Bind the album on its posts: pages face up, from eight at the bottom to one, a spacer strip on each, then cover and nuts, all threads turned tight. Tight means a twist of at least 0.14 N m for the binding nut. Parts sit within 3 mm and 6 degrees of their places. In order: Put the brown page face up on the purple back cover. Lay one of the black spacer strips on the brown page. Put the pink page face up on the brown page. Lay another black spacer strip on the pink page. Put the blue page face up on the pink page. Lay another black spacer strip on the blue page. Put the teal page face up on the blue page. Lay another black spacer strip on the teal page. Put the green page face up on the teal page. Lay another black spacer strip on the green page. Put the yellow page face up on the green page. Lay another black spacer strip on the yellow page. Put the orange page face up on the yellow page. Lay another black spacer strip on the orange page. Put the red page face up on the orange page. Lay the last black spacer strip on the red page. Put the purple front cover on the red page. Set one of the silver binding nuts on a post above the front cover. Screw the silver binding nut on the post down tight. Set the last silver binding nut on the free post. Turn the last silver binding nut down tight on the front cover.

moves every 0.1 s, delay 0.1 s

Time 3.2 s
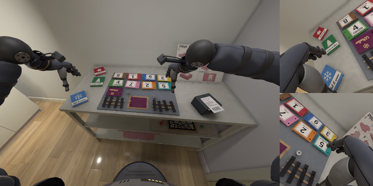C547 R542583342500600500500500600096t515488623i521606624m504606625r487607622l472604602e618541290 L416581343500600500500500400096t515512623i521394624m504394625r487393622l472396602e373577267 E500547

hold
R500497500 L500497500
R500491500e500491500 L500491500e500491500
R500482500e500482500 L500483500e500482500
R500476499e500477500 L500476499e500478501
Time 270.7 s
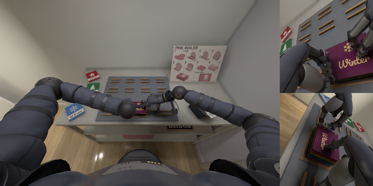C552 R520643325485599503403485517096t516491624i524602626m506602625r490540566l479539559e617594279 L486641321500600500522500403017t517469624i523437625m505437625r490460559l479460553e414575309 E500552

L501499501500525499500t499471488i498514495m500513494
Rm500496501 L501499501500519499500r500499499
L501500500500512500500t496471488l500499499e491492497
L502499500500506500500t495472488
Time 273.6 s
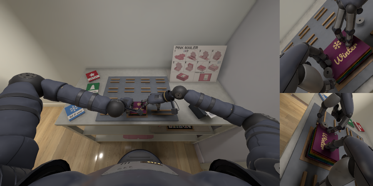C552 R520643325485599503403485517096t516491624i524602626m507602625r490540566l479539559e617594279 L486640321500600500479500402030t515475624i524431625m507429625r490460566l479461559e404567305 E500552

Lm500499501r500500501l500500501
hold
hold
Rm500497501 L500501500t500496500i500505500m500506499
Lt500489500i500510500
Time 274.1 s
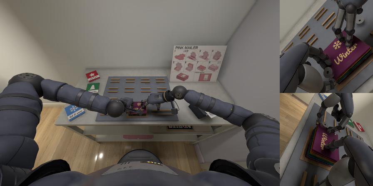C552 R520643325485599503403485517096t516491624i524602626m507602625r490540566l479539559e617594279 L486640321500600500479500402032t515476624i524430625m507430626r490460567l478461560e404567305 E500552

Rm499497501 L499500500i500507500
L499500500t500500501i500505500m500505500
Lt500496499i499503499m499503500r500500499l500500499
Rm500496501 Lt501484495i498509497m499508497r500500497l501500498
Lt503472489i498513495m499512494l501500497
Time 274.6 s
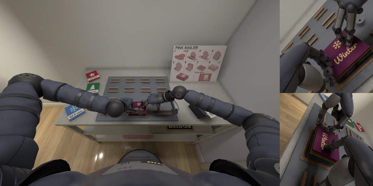C552 R520643325485599503403485517096t516491624i524602626m506603625r490540566l479539559e617594279 L486640321500600500479500402021t515472625i524437626m507436626r490460566l478461560e404567305 E500552

Lt503470487i498515494m499513493r500500497
Lt503470488i498516495m500515494r500500497l501500497
Lt502471488i497515495m500515494r500500497
L500500501500503500500r500500497l501499498
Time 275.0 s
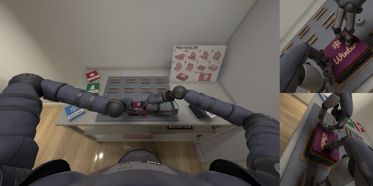C552 R520643325485599503403485517096t516491624i524602626m506603625r490540566l479539559e617594279 L486641321500600500479500402016t516469624i525439625m506436625r490460563l479461557e404567305 E500552

L500500500500507500500r500500497l500500498
Rm500495501 L499500500500512500500
L499500501500517500500t501471488r500499497l500500498e488488494
Rm499495500 L500500501500519500500
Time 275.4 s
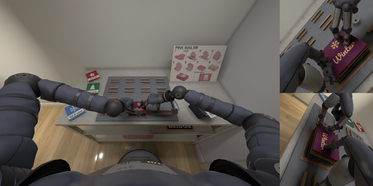C552 R520643325485599503403485517096t516491624i524602626m506603625r490540566l479539559e617594279 L486641321500600500469500405017t517469624i524439625m506437625r490460559l479461554e402566304 E500552

L500500500500520500500
L500500500500520499500t496471487m499512494r500499499l500499499
L500500500500519499500e493484496
L500500500500515500500t495471488i498516494m500510495r500499499l500499499
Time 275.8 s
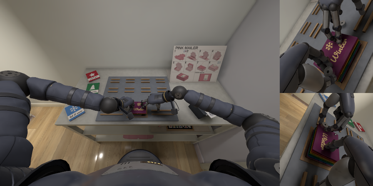C552 R520643325485599503403485517096t516491624i524602626m506602625r490540566l479539559e617594279 L486641321500600500444500417016t520469624i524438626m506439624r490459557l479460552e397561301 E500552

L501500500500510500500
L501500500499505500500t492472488i497518493m501510495r499499499l500499499
Rm500496501
L501500501500501500500t491472488i497517494m501511495r499499499
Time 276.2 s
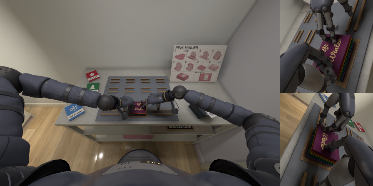C552 R520642325485599503403485517096t516491624i524602626m506602625r490540566l479539559e617594279 L486640321500600500432500427015t522468624i525438626m505439624r490458556l478459551e396556301 E500552

Rm500496502
Lt490472488i497516494
hold
Rm500497501 Lt489472488r500499500
hold
Lt488472488
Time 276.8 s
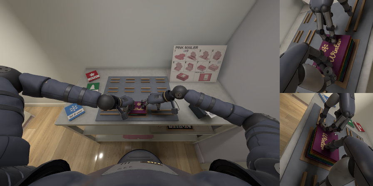C552 R520642325485599503403485517096t516491624i524602626m506602626r490540566l479539559e617594279 L486640321500600500432500427015t521469624i524438625m505438624r489457556l478459551e396556301 E500552

L499500502
Lt496479493i499509497m500510496
Rm500496500 Lt498493498i500503499m500504499
Lt501501500i500499500m500499500
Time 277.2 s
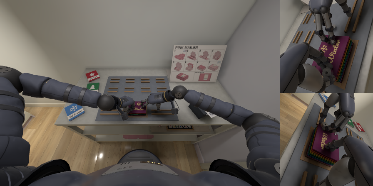C552 R520642325485599503403485517096t516491624i524602626m506603626r490540566l479539559e617594280 L486640320500600500431500427015t518469624i524441625m506436625r490457556l478459551e396556301 E500552

Rm500496500 Lt500502500i500497500m500498500
Lt499503500i499496500m500497500
Lt499503500i500496500m500496500
Lt497506500i500491500m500495500r500502503l500501504
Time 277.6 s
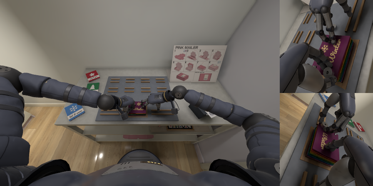C552 R520642325485599503403485517096t516491624i524602626m506602625r490540566l479539559e617594279 L486640321500600500431500428022t519472624i523436625m506434625r490457556l478459551e396556301 E500552

Lt497505500r500501503l500501503
Li500495500r500502506l501502506
Lt498501500r500501503l501500503
Lr500500502l500500503
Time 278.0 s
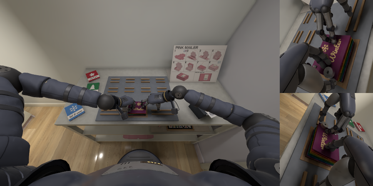C552 R520642325486599503403485517096t516491624i524602626m507602625r490540566l479539559e617594279 L486640321500600500431500428033t516477624i524429625m506429625r490459561l478460556e396556301 E500552

Lr500500502l500500502
Rm499496501
Lr500500502
Lr500500502l501500501
Rm500496502 Lr500500502
L500500500500499500500t500499500i500499500r500501502l501501501
L500500500500493500500t500494499i500502500m500502499r500501501
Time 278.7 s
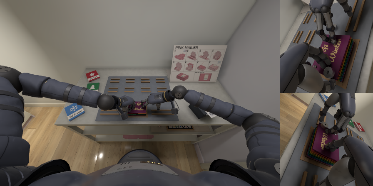C552 R520642325485599503403485517096t516491624i524602626m506602626r490540566l479539559e617594279 L486640321500600500431500427034t515477624i524429625m506429625r490459565l479460559e396556301 E500552

L500500500500484500500t500499500i500499500m500500501
L500500500500471500500t500495499i500502500m500503500l500500499
Rm500497500 L501500500500463500500t500502500m500500501l500499500e518524511
L501500501500471500500
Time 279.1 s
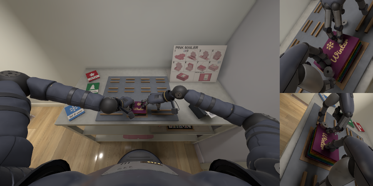C552 R520642325485599503403485517096t516491624i524602626m506602626r490540566l479539559e617594279 L486640321500600500457500410028t515474624i524429625m506431625r490460566l479461559e398562302 E500552

L501500501500484501500m500499500l500500501
L500501500500493501500
hold
hold
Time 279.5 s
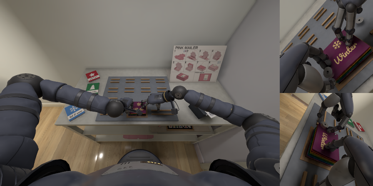C552 R520643325485599503403485517096t516491624i524602626m506602625r490540566l479539559e617594279 L486641321500600500478500402031t515476624i524431625m506430625r490460566l478461560e403567305 E500552

Lm500501500
L500500500t500492500i500508500m500505500
Lt500490500i500510500
Li500504500m500505500
L500500500t500503500i500499500m500505500
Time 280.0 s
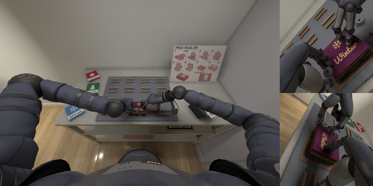C552 R520643325485599503403485517096t516491624i524602626m506602625r490540566l479539559e617594279 L486641321500600500478500402022t515471624i524436625m506434625r490460566l478461560e403567305 E500552

L500500500t500495499i499504499m500503499
Lt501483495i498511497m500507496r500499498l501500498
Lt502481494m499507496r500500497
Lt502479493i499510497m499509496l501499497
Lt502479492i498511496m499510496r500500497
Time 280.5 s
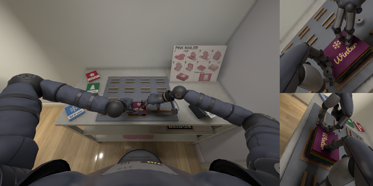C552 R520643325485599503403485517096t516491624i524602626m506602625r490540566l479539559e617594279 L486641321500600500478500402019t515470624i524437625m506436625r490460564l479461558e403567305 E500552

Lr500500497l501500497
L500500500500504500500t501479492i498512496l500500498
L500499500500508500500t501478492m500511495r500500497l500500498
L499499500500513500500l500500498
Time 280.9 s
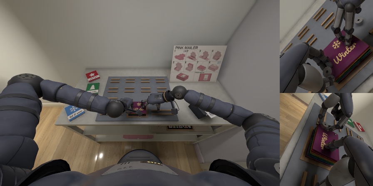C552 R520643325485599503403485517096t516491624i524602626m506602625r490540566l479539559e617594279 L486641320500600500476500403018t516469624i523438625m505436625r490460561l479461555e403567304 E500552

L499499501500517500500t501476491i498513496m500512495r500499497l500499498e489488494
L500499501500518500500t502473489i497515495m500513495l500499498
L501499500500518499500t501476491i498513496m500511496r500499498l500499498
L501500500500519499500t499473489i498515494m500511495r500499499
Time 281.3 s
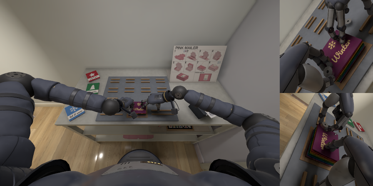C552 R520643325485599503403485517096t516491624i524602626m506602625r490540566l479539559e617594279 L486641321499600500455500411017t517469624i524437625m505438624r490459558l478460553e399563302 E500552

L501499500500518500500t498471488i498516494r500499499l500499499e494485497
Rm500498501 L501499500500515500500r500499499
L501499500500510500500t495472488r499499499
L501500500500505500500t494472488r499499499
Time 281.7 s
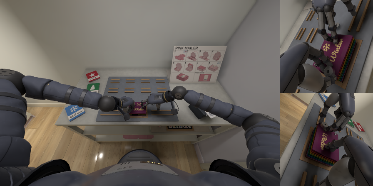C552 R520643325485599503403485517096t516491624i524602626m506602625r490540566l479539559e617594279 L486641321500600500434500425016t521469624i524437625m505439624r490458556l478459551e396559300 E500552

hold
Lt492473489r500499500
hold
hold
L501499500500504500500t491472489
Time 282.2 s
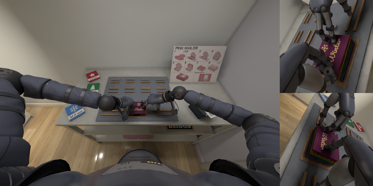C552 R520643325485599503403485517096t516491624i524602626m506602625r490540566l479539559e617594279 L486641321500600500431500427015t521468624i525438625m505439624r490457556l478458551e396558300 E500552

L501499500500508500500
L501500500499510500500
L501500500499511500500t490473488
L499500502500508500500t491473488i497512496m501513495
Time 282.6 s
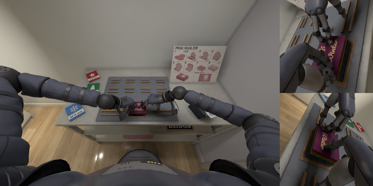C552 R520643325485599503403485517096t516491624i524602626m506603625r490540566l479539559e617594279 L486641320500600500424500436014t519468624i524440625m505437625r490457556l478458551e396556300 E500552

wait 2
L499500502t495480493i499509497m500510496
Lt497493498i500503499m500504499
Rm501497500 Lt500501500i500499500m500499500
Lt499502500i500498500m500498500
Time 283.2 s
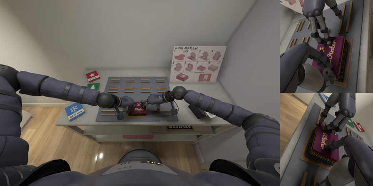C552 R520643325485599503403485517096t516491624i524602626m506603625r490540566l479539559e617594279 L486641320500600500420500439015t519468624i524440625m506436625r490457556l478458551e396554301 E500552

Rm500497500 Lt499503500i500497500m500496500
Lt498503500i500496500m500496500
Lt496507500i500492500m500494500r500502503l501502502
Lt495507500m500497500r500503504l500501503
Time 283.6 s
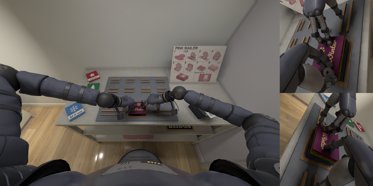C552 R520643325485599503403485517096t516491624i524602626m507603625r490540566l479539559e617594279 L486641321500600500420500439023t520472624i524436625m506433625r490457556l478458551e396554300 E500552

Rm500497501 Lt497504500m500498500r500501505l501502506
Lr500501503
Lr500500502l500500503
Lr500500502l500500502
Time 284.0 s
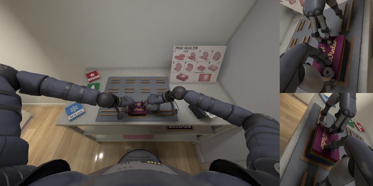C552 R520643325485599503403485517096t516491624i524602626m507602625r490540566l479539559e617594279 L486641321500600500420500439034t516478624i524430625m506429625r490459561l479461557e396554300 E500552

Lr500500502
Lt499500500r500500502
Lr500500502l501500501
R501502500 L500499500t499503500i500497500m500497500r500500502
R501498500m499497502 L500495500r500500502
R501492503 L500490501t500502500i500497500
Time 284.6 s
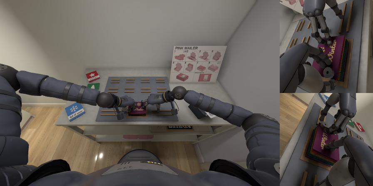C552 R520643325486599503403485517096t516491624i524602626m507603625r490540566l479539559e617594279 L486641320500600500420500439036t515479624i524428625m506428625r490460565l479461559e396554300 E500552

R504484512500503499500 L503482502500497500500
R507480523499507499500m500501499 L509478504500492500500e509485505
R511486536499510498500m501502499 L523483510500482500500e522497516
R514494546499513497500 L536492517500472501500
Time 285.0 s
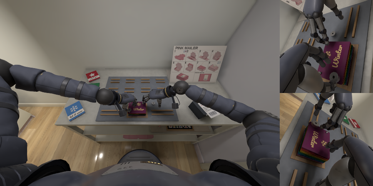C552 R523637332487599503404487523095t516491624i524602626m506600626r490540566l479539559e617591281 L489633322500600500426500433039t515480624i524426625m506426625r490460566l479461559e397548301 E500552

R516499552499514497500 L544499522500465501500
R516500553499515497500 L548502524500462500500e569521531
R516500551499515497500e486494518 L549508524501461500500e576524524
R515499550499514497500 L548516523501461500500e577527516
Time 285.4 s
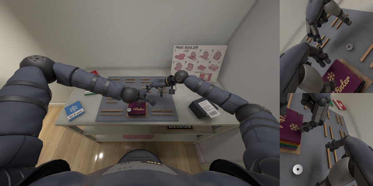C552 R529635353493600503410492544096t516491624i524602626m507602626r490540566l479539559e613590287 L507632331500600499469499405039t515480624i524426625m506426625r490460566l479461559e419555313 E500552

R515499551500514497500 L545524521501463500500
R515500551499514497500 L540528519501468500500e566539497
R515499549499514497500 L528522513501478500500e544533493
R513500544499513498500 L514515506500488500500e524524493
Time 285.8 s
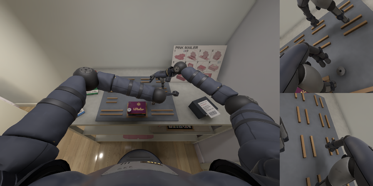C552 R536636375497600501421497561096t516491624i524602626m507602626r490540566l479539559e604588296 L525642340500600499519499402039t515480624i524426625m506426625r490460566l479461559e449569316 E500552

R509500532500509498500 L504507502501495500500
R505499519500505499500
R502500507 L500500500
R501500502501501500500 L501500500500500500500
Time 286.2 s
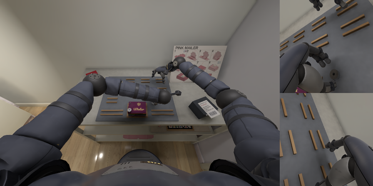C552 R540636388499600500429499570096t516491624i524602626m507602626r490540566l479539559e597585302 L528645341500600500526500404039t515480624i524426625m506426625r490460566l479461559e456575314 E500552

hold
hold
L499502500
L499504499e498509498
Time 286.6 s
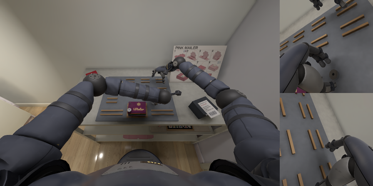C552 R540636388499600501429499570096t516491624i524602626m507602626r490540566l479539559e596586302 L528645341500600500526500404039t515480624i524426625m506426625r490460566l479461559e456575314 E500552

L500509499e497518495
L500513499e497523493
L500514500e498521493
L500512500e499515495
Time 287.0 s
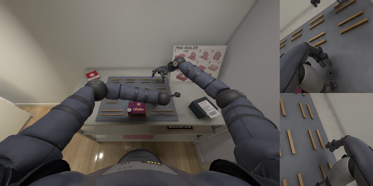C552 R540636388499600501429499570096t516491624i524602626m507602626r490540566l479539559e596585302 L528649341500600500526500404039t515480624i524426625m506426625r490460566l479461559e455582313 E500552

L500507500e499510496
Le498508497
hold
hold
